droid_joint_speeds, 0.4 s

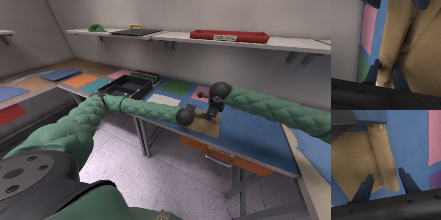R joints 80 33 -82 121 62 -96 -2, 680 -14 822, 37 -2 -93, 93 -4 37, 58. L joints 65 45 -83 133 10 -86 -7, 697 96 796, 86 -4 -50, -50 2 -86, 29. Torso joints 500. Base. Camera 139 36 1268, 69 31 -65, 41 -91 0

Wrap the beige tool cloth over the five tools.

[-0.04, -0.05, 0.14, -0.31, 0.63, -0.08, -0.22, 0.47, 0.00, 0.00, 0.00, 0.00, 0.00, 0.00, 0.00, 0.78, 0.000, 0.000, 0.000, 0.000]
